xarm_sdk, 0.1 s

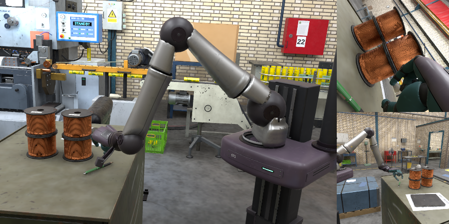R 358 -468 1119, -36 -61 -71, 32 -79 52, 17, tips 15 24 124, 15 69 126, 6 43 74, -10 40 66, -21 39 60. Camera 932 505 1564, -65 -71 -26, -74 67 6
arm.set_servo_cartesian([358.5, -467.5, 1118.5, 144.0, 28.4, 2.7])
arm.set_gripper_position(151)
arm.move_thumb(15.3, 24.3, 124.3)
arm.move_index(15.1, 69.2, 125.6)
arm.move_middle(6.4, 43.3, 74.0)
arm.move_ring(-9.7, 40.0, 66.2)
arm.move_little(-21.4, 38.8, 59.8)

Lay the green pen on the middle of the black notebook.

arm.set_servo_cartesian([369.4, -462.6, 1114.0, 152.3, 38.0, 1.7])
arm.set_gripper_position(155)
arm.move_thumb(15.3, 24.4, 124.3)
arm.move_index(14.9, 69.4, 125.6)
arm.move_middle(6.4, 43.3, 74.1)
arm.move_ring(-9.7, 40.1, 66.2)
arm.move_little(-21.2, 38.8, 59.9)
